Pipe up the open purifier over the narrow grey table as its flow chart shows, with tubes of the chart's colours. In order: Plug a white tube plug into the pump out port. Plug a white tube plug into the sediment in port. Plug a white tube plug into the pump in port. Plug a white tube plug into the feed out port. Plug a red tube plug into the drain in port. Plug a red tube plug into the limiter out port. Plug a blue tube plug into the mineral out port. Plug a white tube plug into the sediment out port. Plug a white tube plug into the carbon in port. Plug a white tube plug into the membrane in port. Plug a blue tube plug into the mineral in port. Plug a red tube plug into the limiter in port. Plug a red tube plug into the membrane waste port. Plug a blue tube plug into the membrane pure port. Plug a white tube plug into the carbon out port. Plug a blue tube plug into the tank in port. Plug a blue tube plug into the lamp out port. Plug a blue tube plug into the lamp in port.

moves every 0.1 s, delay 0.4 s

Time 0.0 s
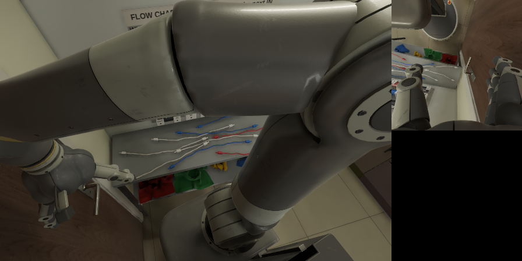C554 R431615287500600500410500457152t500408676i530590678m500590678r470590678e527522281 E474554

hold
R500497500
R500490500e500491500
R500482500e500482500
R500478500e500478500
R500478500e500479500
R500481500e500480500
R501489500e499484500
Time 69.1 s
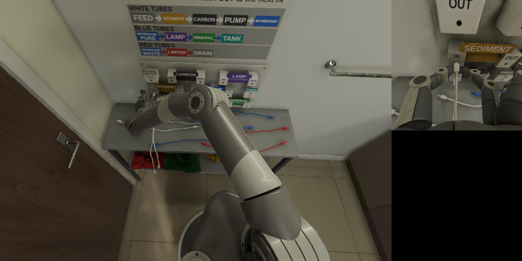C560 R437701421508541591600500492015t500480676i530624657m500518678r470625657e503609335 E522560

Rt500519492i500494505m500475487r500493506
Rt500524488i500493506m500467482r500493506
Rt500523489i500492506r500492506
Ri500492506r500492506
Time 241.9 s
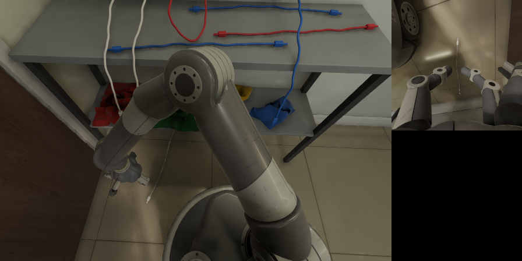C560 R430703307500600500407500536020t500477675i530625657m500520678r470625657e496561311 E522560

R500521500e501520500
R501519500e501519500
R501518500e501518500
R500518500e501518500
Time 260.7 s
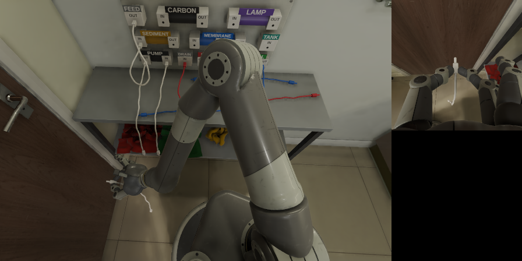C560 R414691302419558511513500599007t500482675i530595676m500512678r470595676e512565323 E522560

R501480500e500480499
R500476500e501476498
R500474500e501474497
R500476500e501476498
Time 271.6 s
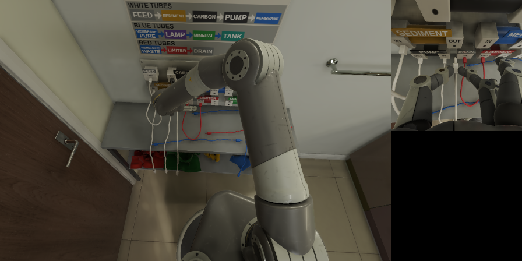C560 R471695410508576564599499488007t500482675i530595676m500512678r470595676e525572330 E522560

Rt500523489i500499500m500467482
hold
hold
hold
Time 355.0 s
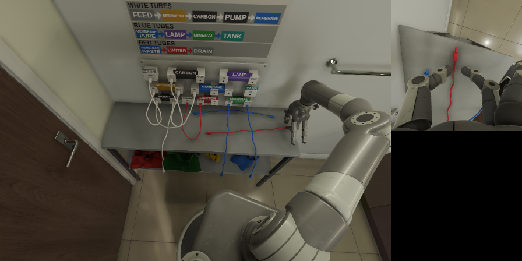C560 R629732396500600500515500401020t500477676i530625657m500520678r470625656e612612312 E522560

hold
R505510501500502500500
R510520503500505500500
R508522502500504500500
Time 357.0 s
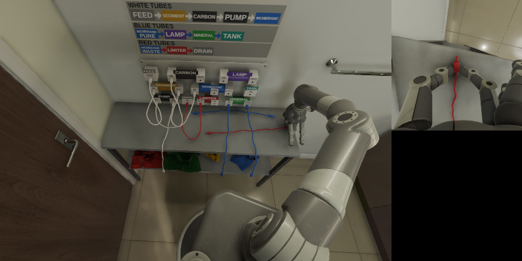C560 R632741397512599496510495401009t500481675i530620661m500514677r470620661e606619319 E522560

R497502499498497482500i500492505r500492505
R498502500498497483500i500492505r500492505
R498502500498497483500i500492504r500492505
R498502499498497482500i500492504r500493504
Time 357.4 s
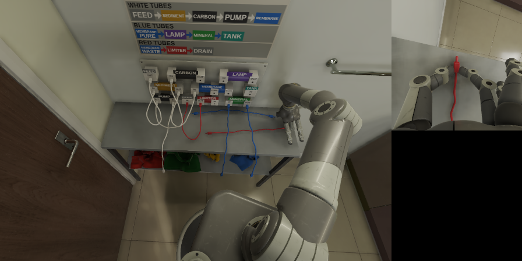C560 R632740397535593489510485402009t500482675i530611668m500514678r470611667e595616327 E522560

R498503499498496482500
R498503499498496483500
R498503499498496483500
R498504499500496483500
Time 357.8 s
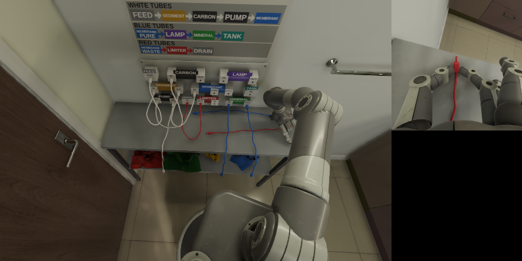C560 R631740397558581489510480403009t500482675i530601673m500514678r470602673e584616334 E522560

R498504499502496483500
R499505499503496483500
R499505499504496484500
R499503499503497490500
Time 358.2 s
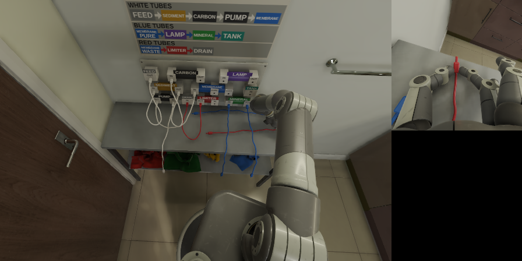C560 R631741397575565491510476404009t500482675i530596676m500514678r470597676e571623338 E522560

hold
Rt500504499i500499501m500491497r500499500
hold
R500499499t500506498i500501499m500488495r500500499
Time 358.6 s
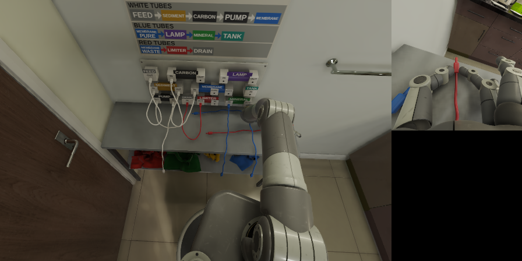C560 R630742397591542499509477403009t500482675i530596676m500514678r470597676e560633340 E522560

R500491496500500502500t500514495i500504498m500478489r500503498
R500480492501501505500t500521490i500504498m500467481
R500466489502502507500t500521490i500501500r500501500
R500457487502502507500t500521490i500498501m500467482r500498501
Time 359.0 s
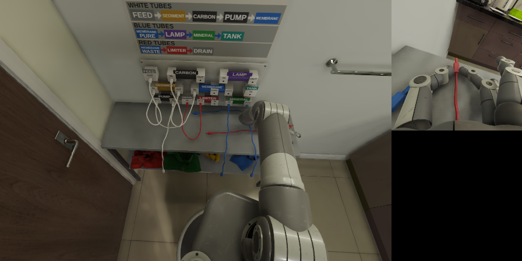C560 R630742397592540500510478403009t500482675i530595676m500514678r470596676e559634340 E522560

R501450489503502506500i500497501r500497502e513436494
R501447491503502505500r500497501e512440490
R501445495502502502500e505446488
R500445497502502500500e500454488
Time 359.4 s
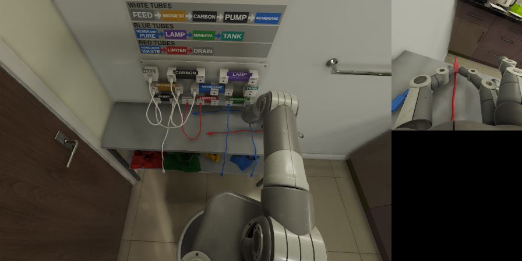C560 R630734393589545500510480403007t500483675i530599675m500513677r470599674e561619341 E522560

R501445499502502499500e498458487
R501445499502502499500e497459485
R501445499502502498500e497461483
R501446499502502498500i500499500
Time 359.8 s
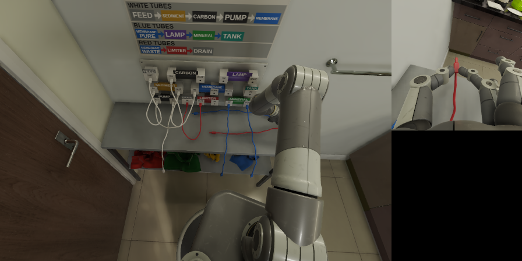C560 R630711390586551501510485402007t500483675i530595676m500513677r470595676e565592337 E522560

R501446498502502499500
R501445499503502499500
R501446498503502498500
R500446499502501498500
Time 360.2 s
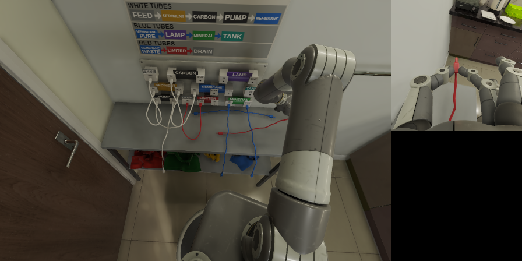C560 R630690389586550501508488401007t500483675i530596676m500513677r470595676e564573330 E522560

R499446498502501499500
R498446497502501499500e497472474
R494448493501499500500
R488450488500497501500
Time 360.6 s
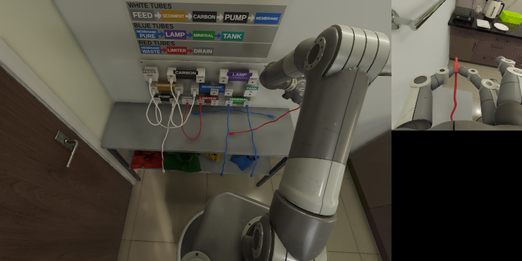C560 R631662388588548501505493400007t500483675i530594676m500513677r470595676e561557321 E522560

R478455483499495503500
R470461477497492504500
R465471473496490505500
R461480470494489506500
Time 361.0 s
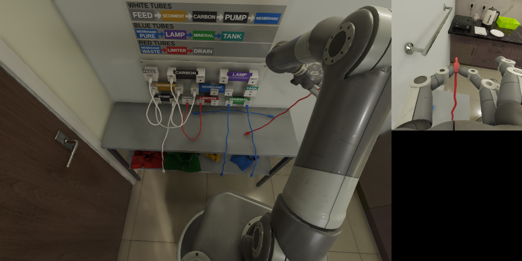C560 R630642387588547502505496400007t500483675i530594676m500513677r470595676e559544308 E522560

R458486469493488507500
R457490469492487507500
R457492469491487507500
R456493469491488506500
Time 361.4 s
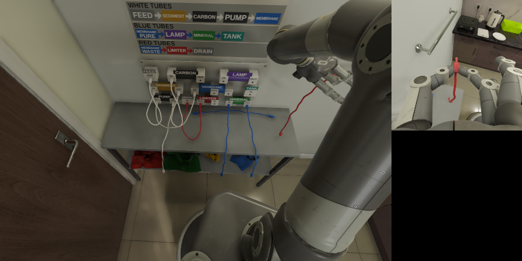C560 R619623379585552511516494402007t500483675i530594676m500513677r470595676e553529288 E522560

R456493469491488506500
R456493470490488506500
R455495471490488505500
R454499473491488504500
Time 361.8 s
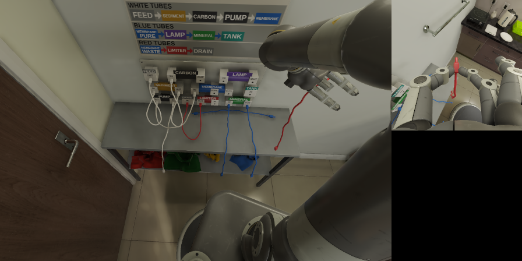C560 R598616364575562522539485409007t500483675i530594676m500513677r470595676e545521265 E522560

R452506478492489503500
R451513483493490503500
R453521489495491502500
R455528495497492502500
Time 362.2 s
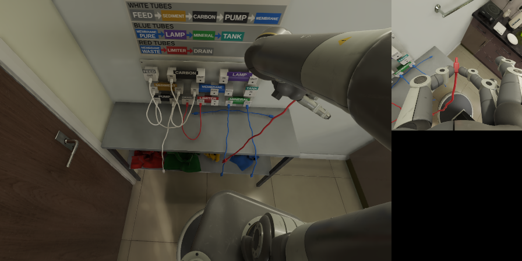C560 R580614352567569526554478419007t500483675i530594676m500513677r470595676e538519245 E522560

R458534502499493502500
R462538508501494501500
R466542512502494501500
R470543515502494502500
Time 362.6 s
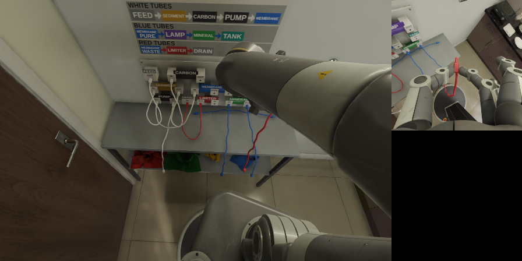C560 R556619342560574530569472433007t500483675i530594676m500513677r470595676e536519237 E522560

R475544518502493502500
R479545522502492502500
R482545524502492503500
R486545526503492503500
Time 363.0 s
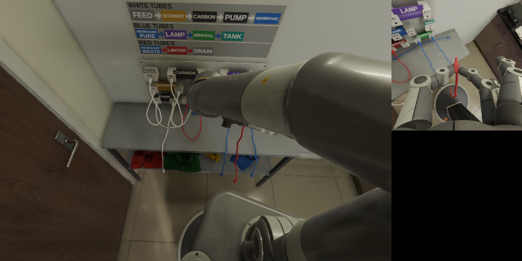C560 R539635345556574537575473440007t500483675i530594676m500513677r470595676e537519254 E522560

R489545527503491503500e501524552
R491545528502490503500
R494544530501490503500
R496543530501490503500
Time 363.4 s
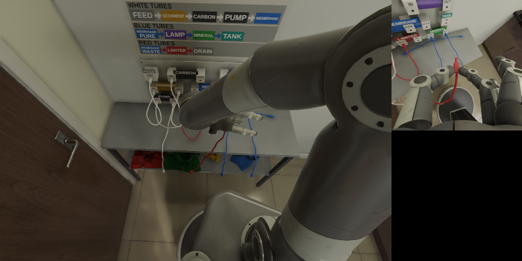C560 R529655354550575544582476447007t500483675i530594676m500513677r470595676e537525280 E522560

R497543531502490503500
R498544531502490503500e511536540
R498544531501490503500e514539538
R498544532501490503500
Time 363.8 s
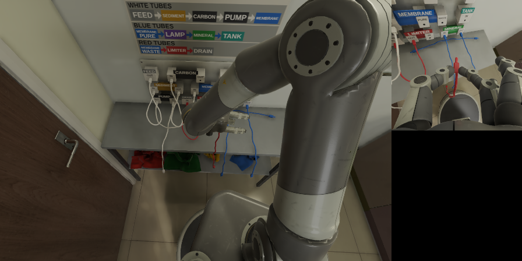C560 R525675367541575552589480459007t500483675i530594676m500513677r470595676e536537302 E522560

R498542533501490503500
R498541534501491503500
R500536539501492503500
R503531544501494502500
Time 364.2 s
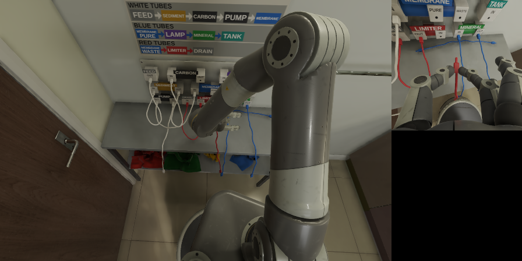C560 R522695380530576558595484472007t500483675i530594676m500513677r470595676e540553320 E522560

R505522541501496501500
R505513534e507520508
R505505524
R504502514
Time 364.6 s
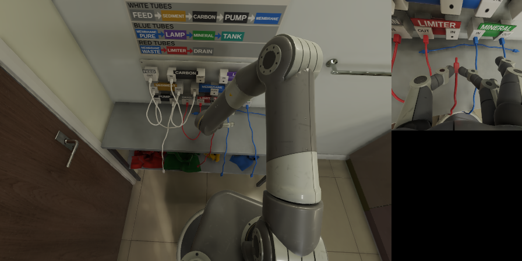C560 R521713396519576562598488484007t500483675i530594676m500513677r470595676e544571332 E522560

R502500507
hold
hold
hold
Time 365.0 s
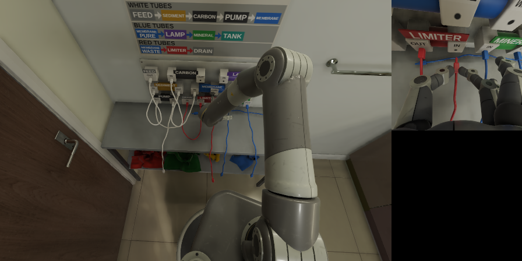C560 R522720410516576563599489487007t500483675i530594676m500513677r470595676e546580336 E522560

hold
hold
R500500501
hold
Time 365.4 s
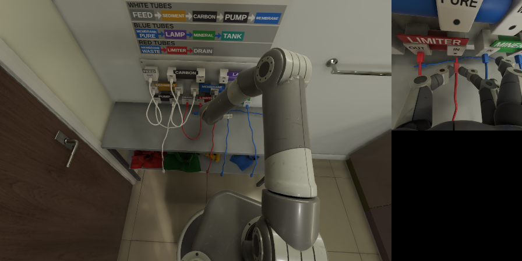C560 R522720412516576563599489487007t500483675i530594676m500513677r470595676e546581336 E522560

hold
hold
hold
hold
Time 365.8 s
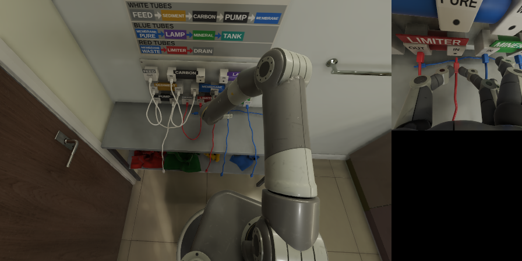C560 R522720412516576563599489487007t500483675i530594676m500513677r470595676e546581336 E522560

hold
hold
hold
hold
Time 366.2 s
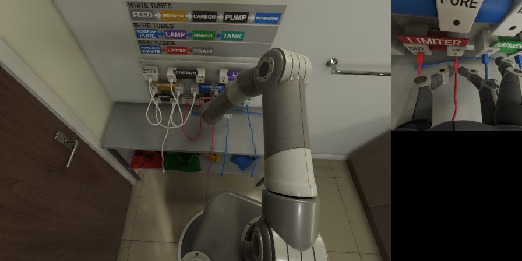C560 R522720413516576563599489487007t500483675i530594676m500513677r470595676e546581336 E522560

hold
hold
hold
hold
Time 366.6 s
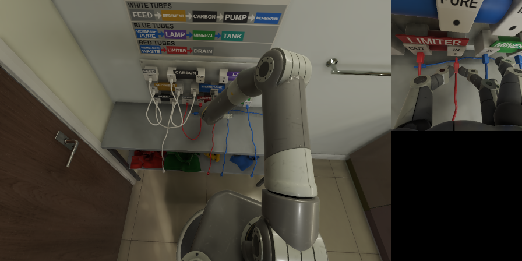C560 R522720413516576563599489487007t500483675i530594676m500513677r470595676e546581336 E522560

hold
hold
hold
hold
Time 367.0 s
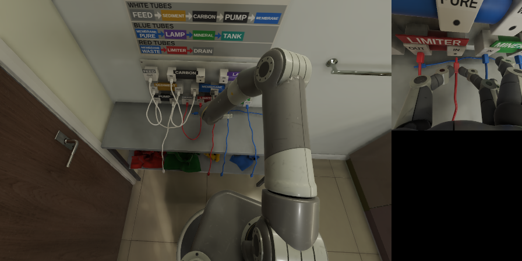C560 R522720413516576563599489487007t500483675i530594676m500513677r470595676e546581336 E522560

R500499503498501500500
R499499505496501500500
R498499506497501501500
R499499505
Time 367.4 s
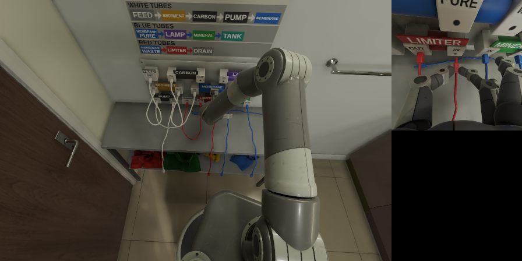C560 R522720413516576563599489487007t500483675i530594676m500513677r470595676e546581336 E522560

R500500505
R500500506
hold
hold
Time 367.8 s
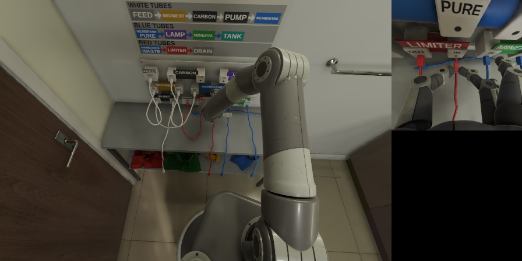C560 R522720415517578560599490486007t500483675i530594676m500513677r470595676e545581336 E522560

hold
hold
hold
hold
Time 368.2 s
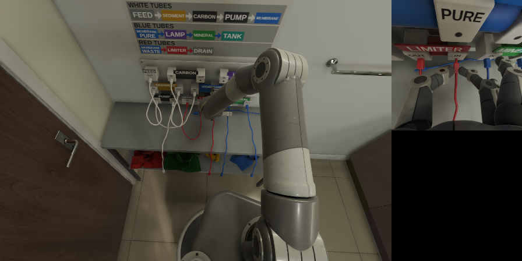C560 R522720416516579560599490486007t500483675i530594676m500513677r470595676e544581336 E522560

hold
R501500500507499498500
R502500500514498498500
R501501500517497498500
R501500500517497498500
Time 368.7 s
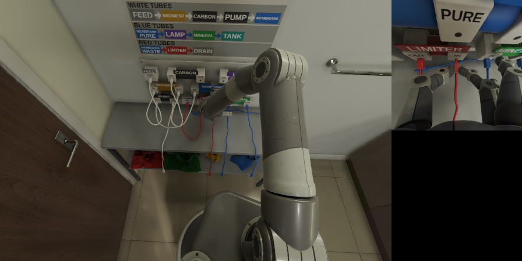C560 R522720416517579560599490486007t500483675i530594676m500513677r470595676e544581337 E522560

R501499500517498498500
R500500500517498498500
R500501500518497499500
R500501500516497499500
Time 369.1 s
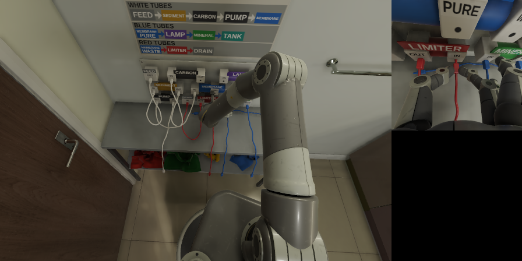C560 R522720416517570570599489487007t500483675i530594676m500513677r470595676e546586338 E522560

R500499503510498499500
R500499505503499500500
R500498507
R501498509
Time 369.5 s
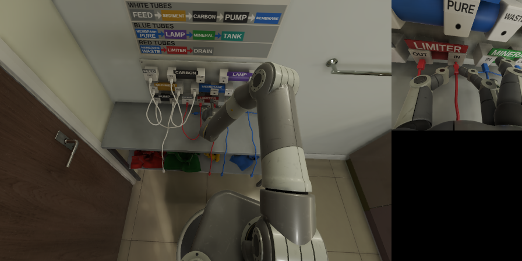C560 R522720416515547587599489488007t500483675i530594676m500513677r470596676e547597341 E522560

R500499509
R500500508
hold
R501500509
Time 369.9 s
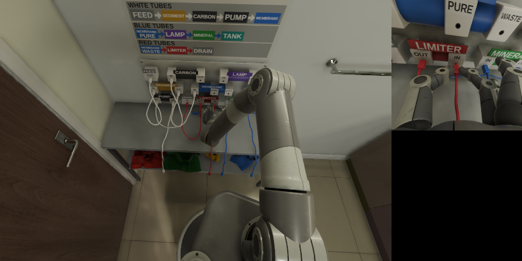C560 R522721417514541590599490489007t500483675i530594676m500513677r470596675e547601342 E522560

R501500510
R501500510501500499500
R501499510
hold
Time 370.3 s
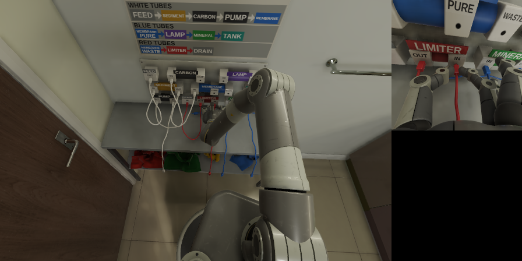C560 R522721418514541590599490489007t500483674i530594676m500513677r470596675e547601342 E522560

R500499504
R500498500
R500499499
hold
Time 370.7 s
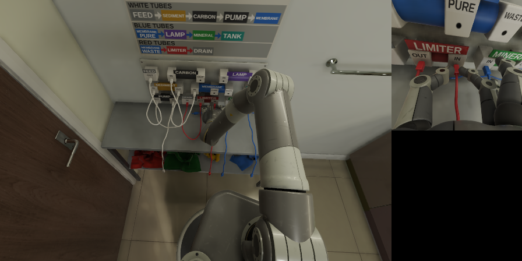C560 R522721419515541590599489489007t500483674i530594676m500513677r470596675e547602342 E522560

hold
R500499498
R500499496
hold
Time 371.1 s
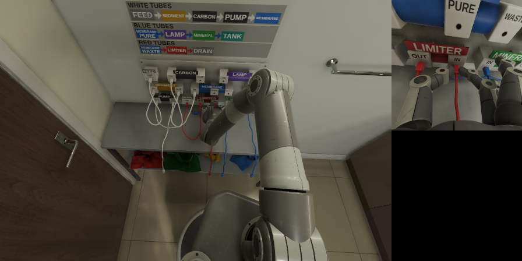C560 R522721418515541590599489489007t500483675i530594676m500513677r470597675e547602342 E522560

hold
Rt500519491i500503499m500470484r500501500
Rt500510496i500514493m500484492r500511494
Rt500499500i500518490m500501499r500522487
Rt500495501i500522486m500507501r500520487
Rt500494501i500519487m500508501r500516489
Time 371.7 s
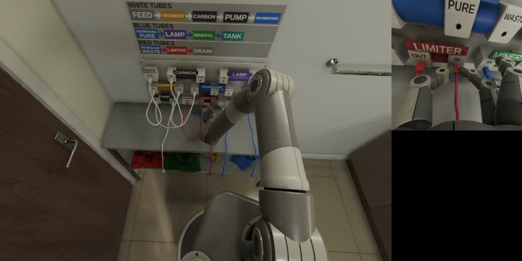C560 R523721418515541590599489489007t500483675i530594676m500513677r470596675e547601341 E522560

Ri500513490m500507501r500510492
Rt500498500m500503500
Rm500500499
Rm500499500
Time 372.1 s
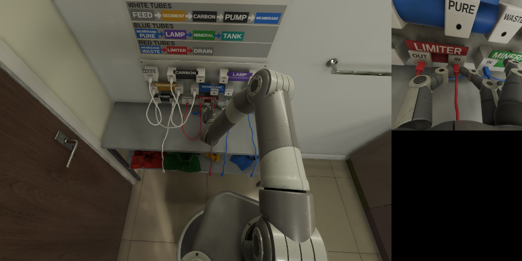C560 R522721418515540590599489489012t500481675i530612667m500516677r470615665e547601342 E522560

hold
hold
R500496494499500500500
R500490488498500501500
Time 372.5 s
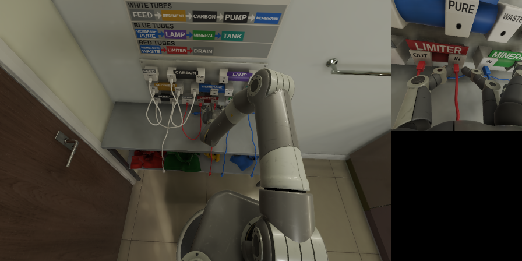C560 R522721417515540590599489489021t500477676i530624657m500521678r470624657e547601342 E522560

R499483480497500501500
R498478473495501501500
R498474469492504501500
R499474467488506502500
R499481471487509504500
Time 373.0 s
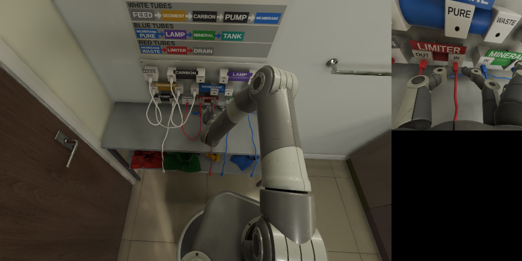C560 R523718414514542589599490489020t500477675i530625657m500521678r470625657e548598341 E522560

R500490476487512506500t500497500m500503500
R500494479486512506500
R500494479486512507500m500502500e504477488
R501494478487512508500e506479488
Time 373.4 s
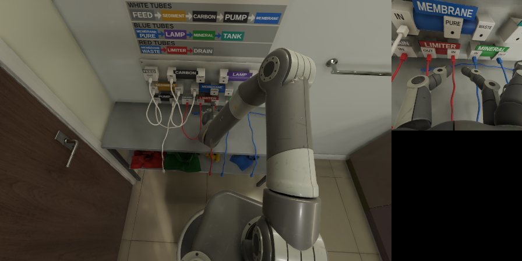C560 R522708400518555582598491484020t500477675i530625657m500521678r470625657e549582337 E522560

R501495479487512508500e506480488
R500496480487512508500e507483489
R500496479488512508500e509485489
R501497478489513509500
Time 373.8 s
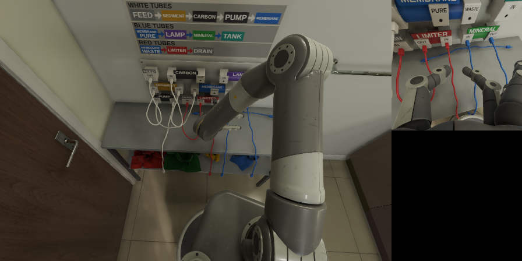C560 R522705389525572565595496468025t500475676i530625657m500523678r470625657e549570331 E522560

R502498478489514509500
R502500477489514508500
R501501477490514507500
R502503477491515507500
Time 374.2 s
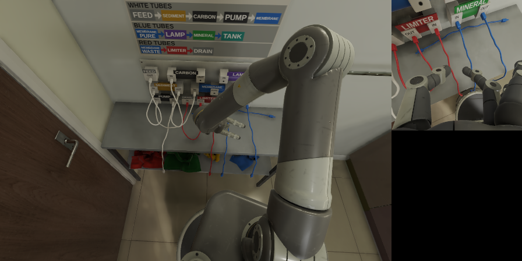C560 R522703379526585547587500451026t500474676i530625657m500523678r470625657e552562326 E522560

R502504476491516507500
R502505476492516506500e512502499
R503506476492516506500
R503508476492517506500
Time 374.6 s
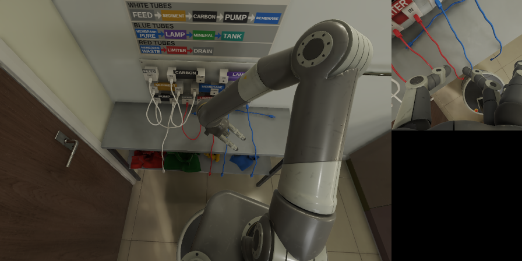C560 R523703370524592530576502436026t500474676i530625657m500523678r470625657e556558322 E522560

R503508476493517505500
R502509476494517504500
R502510477494517504500
R503510477494517504500
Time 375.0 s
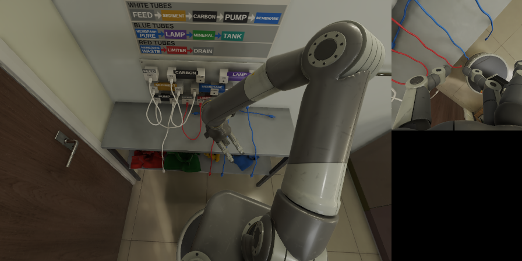C560 R524706359520597514558500419026t500474676i530625657m500523678r470625657e561558321 E522560

R504511477494517504500
R503511477494517505500
R503510477495517505500
R504511477495517505500e517508500
